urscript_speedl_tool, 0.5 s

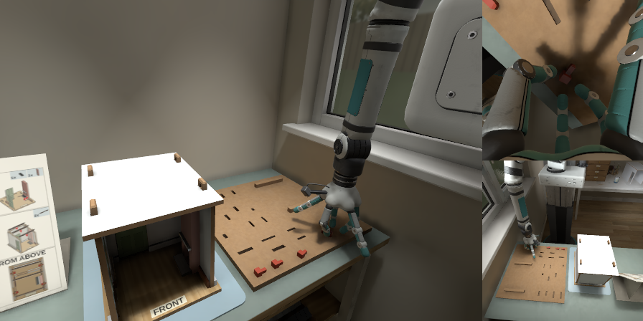R 292 426 580, 0 100 0, 81 0 58, 39, tips 0 -27 147, 112 -37 130, 16 22 147, -17 23 147, -113 -37 129. Base. Camera 469, 2 36 93, 100 -5 0

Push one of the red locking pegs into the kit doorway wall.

speedl(in_tool([0.001, -0.001, 0.024, 0.00, 0.00, 0.00]), a=5)
rq_move(229)
set_thumb([0.000, 0.026, -0.010])
set_index([-0.005, 0.003, 0.005])
set_middle([-0.014, -0.018, -0.008])
set_ring([0.014, -0.019, -0.008])
set_little([0.005, 0.002, 0.005])
set_base([0.000, 0.000, 0.000])
